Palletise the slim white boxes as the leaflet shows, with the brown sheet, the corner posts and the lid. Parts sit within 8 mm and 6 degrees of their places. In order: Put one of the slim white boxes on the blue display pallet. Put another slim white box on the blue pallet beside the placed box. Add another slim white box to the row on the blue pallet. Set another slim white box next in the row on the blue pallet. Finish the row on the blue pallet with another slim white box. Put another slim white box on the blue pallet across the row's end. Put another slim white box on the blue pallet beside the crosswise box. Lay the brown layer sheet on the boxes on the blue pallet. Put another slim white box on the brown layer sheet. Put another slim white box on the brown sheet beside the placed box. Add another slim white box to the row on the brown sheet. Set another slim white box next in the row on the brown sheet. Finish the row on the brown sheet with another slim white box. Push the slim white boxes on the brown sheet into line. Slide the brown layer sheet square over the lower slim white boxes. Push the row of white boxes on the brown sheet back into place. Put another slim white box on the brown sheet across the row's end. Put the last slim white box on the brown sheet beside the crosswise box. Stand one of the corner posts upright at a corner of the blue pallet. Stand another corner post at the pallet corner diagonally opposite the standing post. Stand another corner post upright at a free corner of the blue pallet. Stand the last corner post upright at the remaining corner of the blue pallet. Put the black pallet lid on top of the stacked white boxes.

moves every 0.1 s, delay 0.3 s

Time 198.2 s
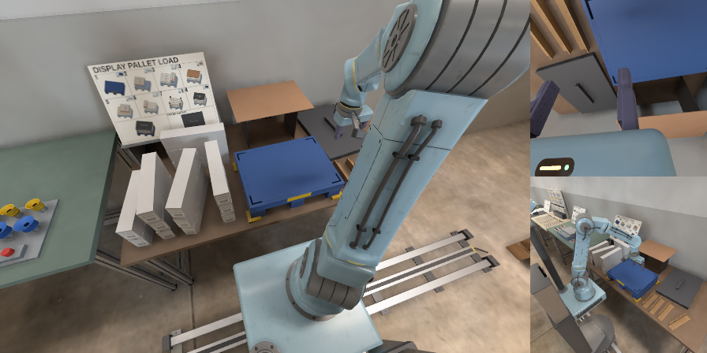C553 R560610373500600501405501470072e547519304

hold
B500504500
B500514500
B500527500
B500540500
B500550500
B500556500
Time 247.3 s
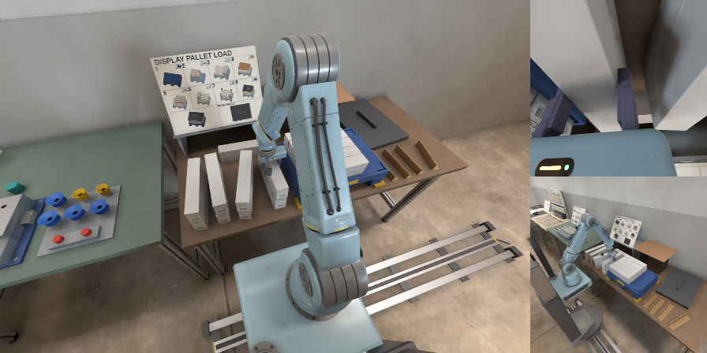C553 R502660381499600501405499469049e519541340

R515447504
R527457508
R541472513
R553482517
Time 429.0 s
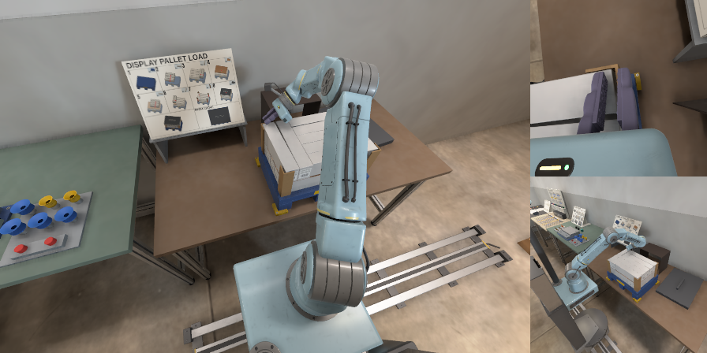C553 R500626416425562477470500595013e547558356

R500482500
R500485500
R500491500
hold
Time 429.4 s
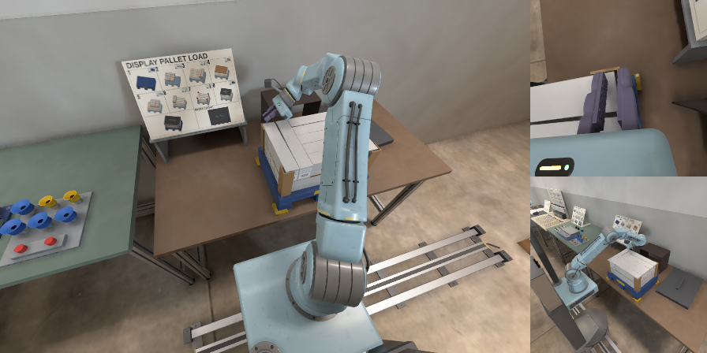C553 R500623416425562477470500595013e547557355

hold
hold
B500495500
B500486500
B500476500
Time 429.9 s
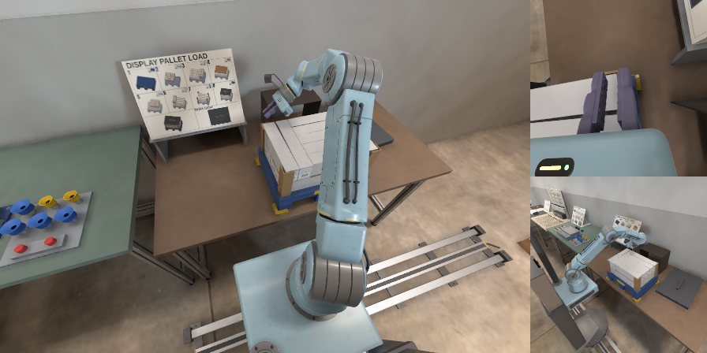C553 R500619416425562477470500595013e547555354

B500467500
R500500500 B500458500
B500451501
B500445501
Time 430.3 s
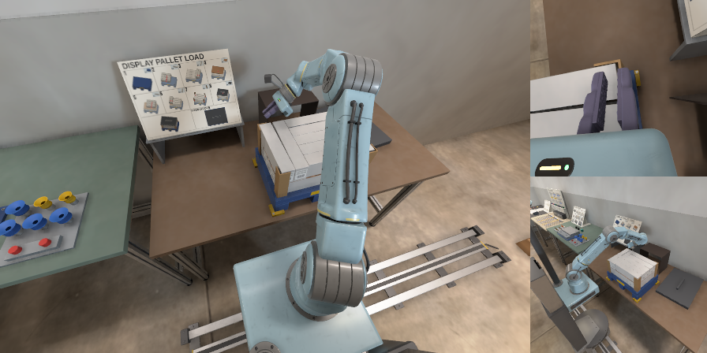C553 R500619416425562477470500595013e549555355

B500440500
B500436500
B500435500
B500434501
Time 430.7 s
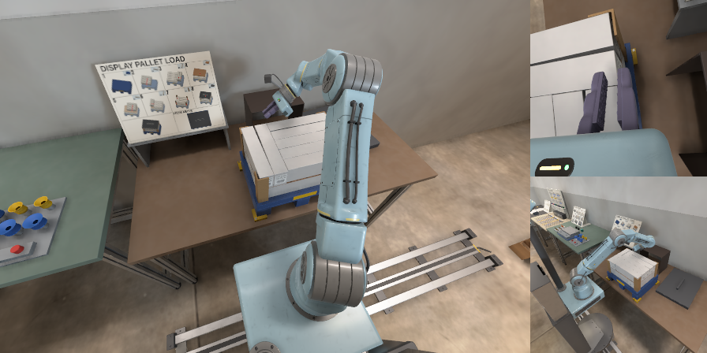C553 R500619416425562477470500595013e547555354

B500434501
B500437500
B500441500
B500447501
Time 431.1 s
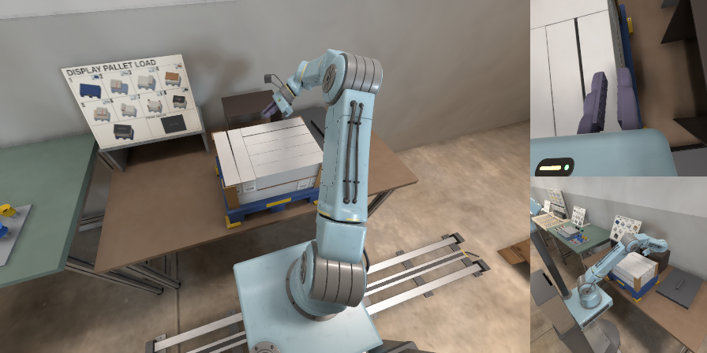C553 R500619416425562477470500595013e547555354

B500454501
B500461500
B500470500
B500478500
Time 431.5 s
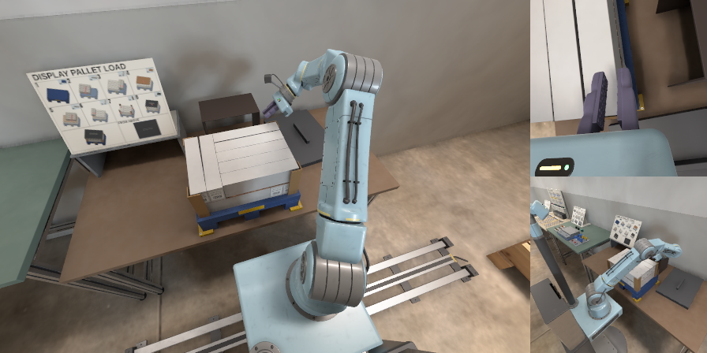C553 R500619416425562477470500595013e547555354

B500488500
hold
hold
hold
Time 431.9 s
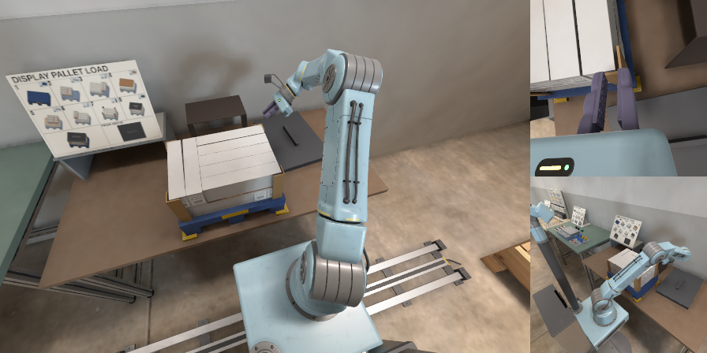C553 R500619416425562477470500595013e547555354

hold
hold
hold
R500488500
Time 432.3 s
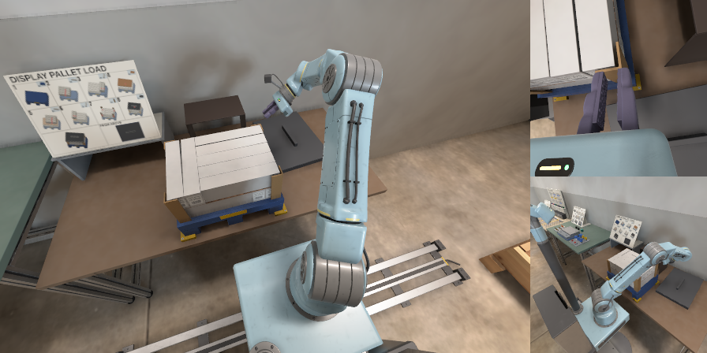C553 R500619416425562477470500595013e547555354

R500478501501500500500
R502481503504498498500
R506492507509495496500
R511511514517489493500
R516526520525484490523
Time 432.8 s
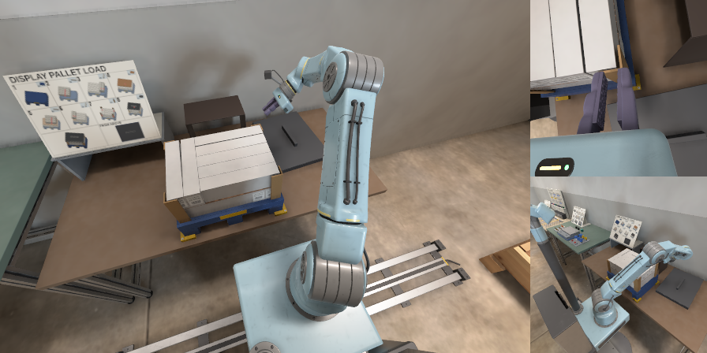C553 R500614416425562477470499595013e547553353

R520538526530478486500
R523542529533474484500
R524544531533471483500
R525544531531468482500
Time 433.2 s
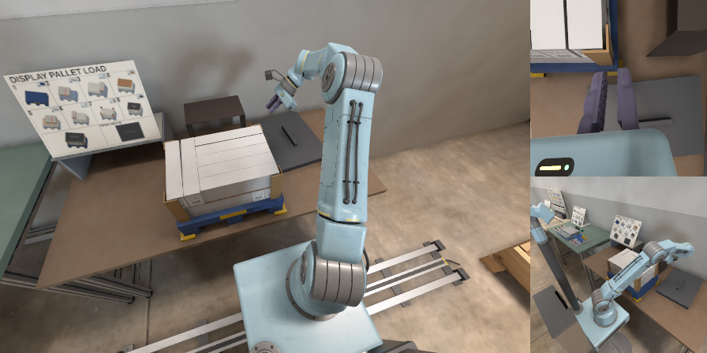C553 R503615421433572481458484589013e546554354

R524543530528467481500
R525544531527466480500
R524543531525465480500
R523541530522465480500
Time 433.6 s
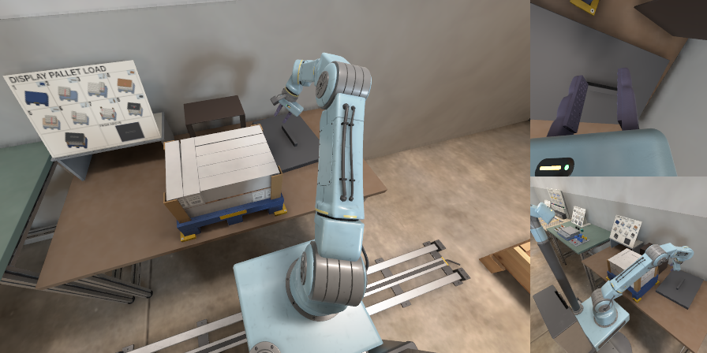C553 R514636435459591501418463544036e545562359

R519539526518470483500
R515536520514477487500
R509531511508487492500
R503525504
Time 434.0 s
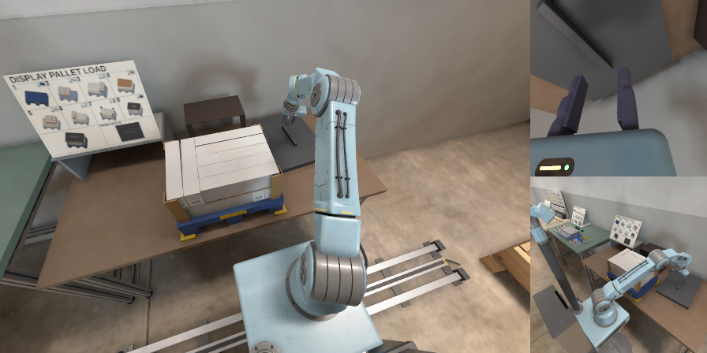C553 R524654449481596520402484485036e544572365

R500514501501499499500
R501505500501500500500
hold
hold
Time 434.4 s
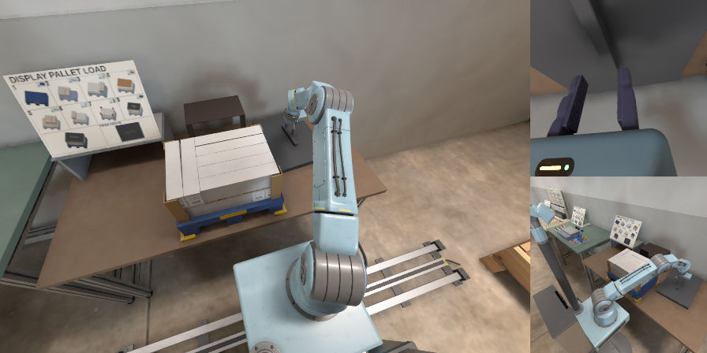C553 R528667454488595529407499463036e545581368

R500514500
R501527500
R503531501
R503524502500500500490
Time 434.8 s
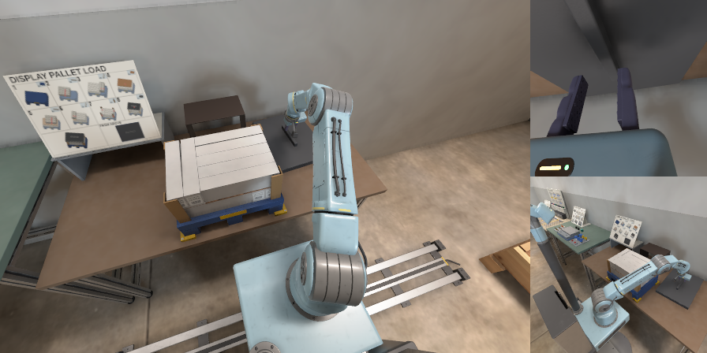C553 R528668454488595530407500463036e545581369

R503515501
R503506501500500500464
R503500501
hold
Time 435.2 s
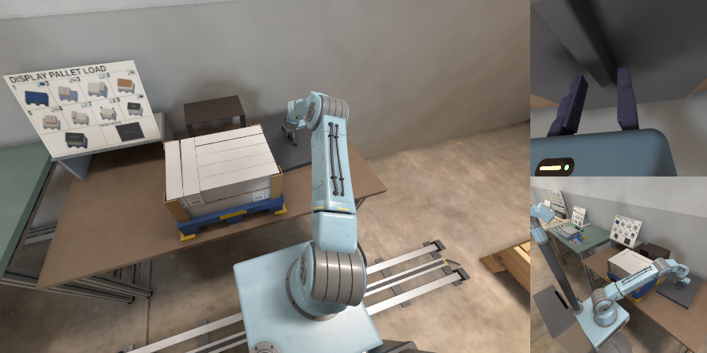C553 R529679455488595530407500463036e545589371

R501499500
hold
hold
hold
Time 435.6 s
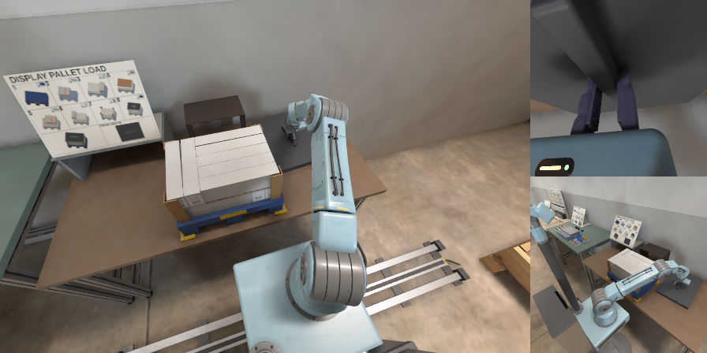C553 R530681455488595530407500463018e546590371

hold
hold
hold
R499499500
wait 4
R500485500
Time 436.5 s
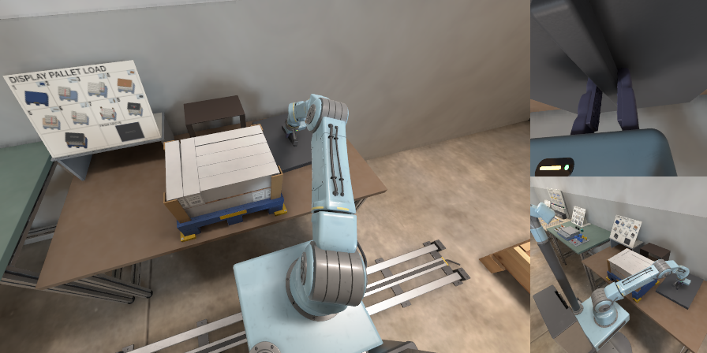C553 R530681455488595530407500463018e546590371

R500469500
R501451500
R501442499
R500435500
R500434500
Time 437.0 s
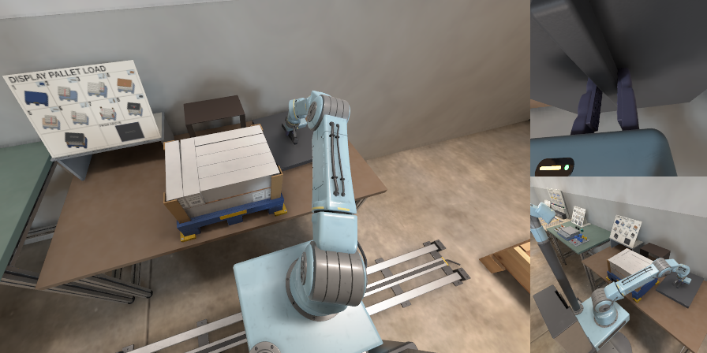C553 R530675455488595529407499463018e546586370

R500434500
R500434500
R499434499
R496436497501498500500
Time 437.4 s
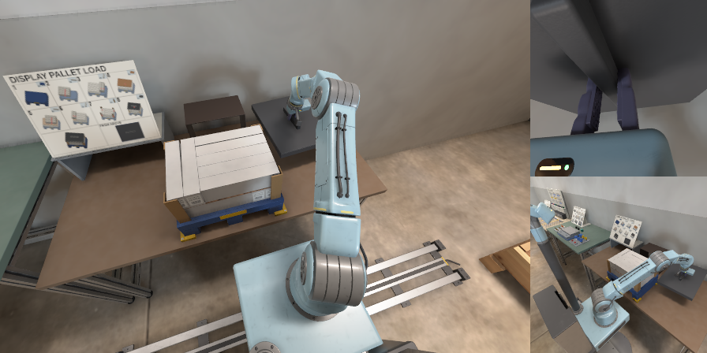C553 R530649455488595529407499463017e546572364

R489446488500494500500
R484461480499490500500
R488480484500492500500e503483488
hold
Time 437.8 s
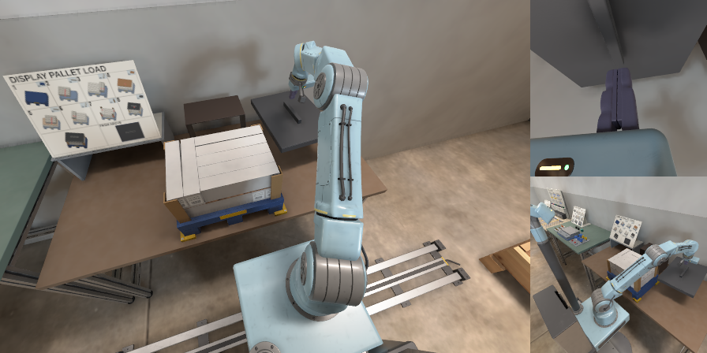C553 R530620454487595530408500462000e544561359

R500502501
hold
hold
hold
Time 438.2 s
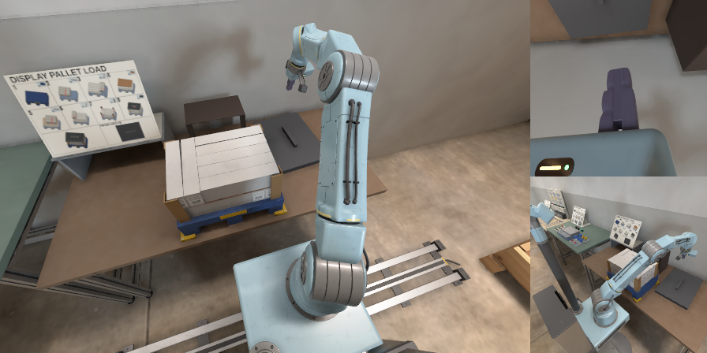C553 R525610448485595529412500453000e544553353

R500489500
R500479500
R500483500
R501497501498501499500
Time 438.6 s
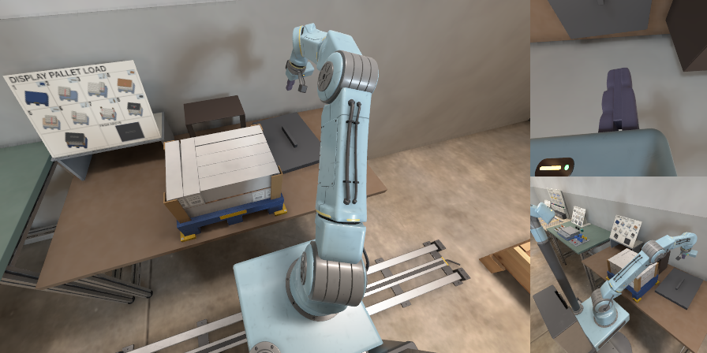C553 R525610448485595529412500453000e544554353

R502517502497502498500
R502536502496502498536
R503550502495502498500
R503556503495503498500
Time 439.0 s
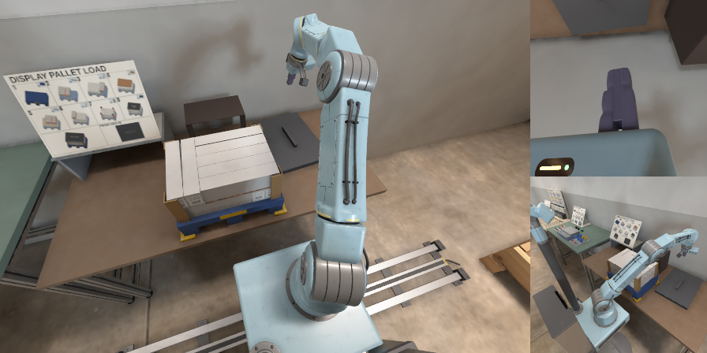C553 R525604448485595528412500453000e543553354

R503560503496503498500
R504561503497503498500
R504560503497504499500
R503560503498504499500
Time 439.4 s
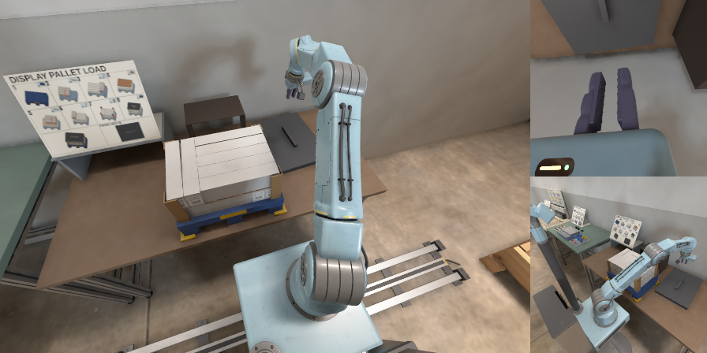C553 R526624449489597522410499456022e542561359

R503556504499503499500
R502550503499502499500
R501539502
R500525500500501500500
